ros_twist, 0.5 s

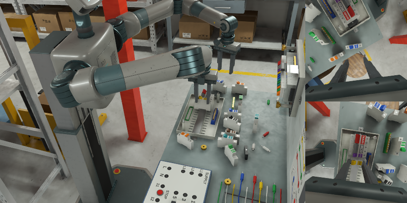R 504 161 90, -1 0 -100, 100 -9 -1, 44. L 599 419 112, 0 0 -100, -89 46 0, 58. Base. Camera 624 -988 977, -25 76 -61, 97 24 -9

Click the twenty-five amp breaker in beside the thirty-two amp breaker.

right_twist: {linear: {x: 0.000, y: 0.011, z: -0.035}, angular: {x: 0.00, y: -0.02, z: 0.00}}
right_gripper: {position: 0.031}
left_twist: {linear: {x: 0.000, y: 0.000, z: 0.000}, angular: {x: 0.00, y: 0.00, z: 0.00}}
left_gripper: {position: 0.058}
cmd_vel: {linear: {x: 0.000, y: 0.000}, angular: {z: 0.000}}
